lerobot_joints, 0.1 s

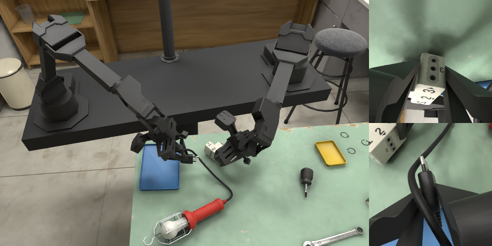R joints 46 27 91 16 35 134, 417 -49 64, 21 45 -87, 97 -19 14, 13. L joints 36 47 64 37 78 -122, 408 63 27, -42 -42 -80, 57 -81 13, 24. Camera 933 -122 760, -68 10 -72, 19 98 -4
{"right_j1.pos": 46.4, "right_j2.pos": 26.9, "right_j3.pos": 90.8, "right_j4.pos": 15.9, "right_j5.pos": 34.8, "right_j6.pos": 134.2, "right_grip.pos": 20, "left_j1.pos": 36.4, "left_j2.pos": 47.2, "left_j3.pos": 64.2, "left_j4.pos": 37.2, "left_j5.pos": 77.9, "left_j6.pos": -122.4, "left_grip.pos": 37}

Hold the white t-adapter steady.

{"right_j1.pos": 47.7, "right_j2.pos": 27.3, "right_j3.pos": 86.8, "right_j4.pos": 10.5, "right_j5.pos": 41.7, "right_j6.pos": 146.0, "right_grip.pos": 5, "left_j1.pos": 35.0, "left_j2.pos": 43.4, "left_j3.pos": 72.2, "left_j4.pos": 41.5, "left_j5.pos": 69.3, "left_j6.pos": -116.8, "left_grip.pos": 30}
